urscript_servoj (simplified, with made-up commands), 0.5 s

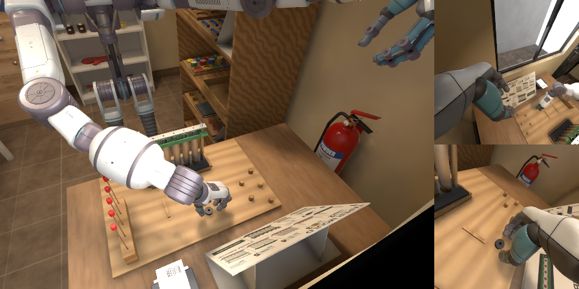R joints 77 3 -85 46 101 -61 -64, 759 161 64, 1 -9 -100, -12 99 -9, 42, tips 21 26 153, 33 89 154, 9 89 155. L joints 101 37 -19 27 59 -106 -12, 808 541 597, -26 -47 -85, -96 21 18, 42, tips 22 -27 153, 30 -89 155, 6 -89 154. Torso joints 561. Base. Camera 1145 -17 807, -63 32 -71, 41 91 4
right: servoj([1.3502, 0.0565, -1.4911, 0.8019, 1.7642, -1.0574, -1.1155])
right: rq_move(165)
right: set_thumb([0.021, 0.026, 0.153])
right: set_index([0.033, 0.089, 0.154])
right: set_middle([0.009, 0.089, 0.155])
left: servoj([1.7584, 0.6378, -0.3273, 0.4742, 1.0375, -1.8441, -0.2033])
left: rq_move(164)
left: set_thumb([0.022, -0.027, 0.153])
left: set_index([0.030, -0.089, 0.155])
left: set_middle([0.006, -0.089, 0.154])
set_torso([0.561])
set_base([0.000, 0.000, 0.0000])

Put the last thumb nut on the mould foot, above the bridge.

right: servoj([1.3244, 0.0617, -1.5192, 0.8078, 1.7768, -1.0226, -1.1320])
right: rq_move(190)
right: set_thumb([0.021, 0.032, 0.153])
right: set_index([0.033, 0.083, 0.154])
right: set_middle([0.009, 0.082, 0.155])
left: servoj([1.7607, 0.6371, -0.3284, 0.4680, 1.0365, -1.8426, -0.2066])
left: set_thumb([0.022, -0.026, 0.153])
left: set_middle([0.006, -0.090, 0.155])
set_base([0.000, 0.000, -0.0001])
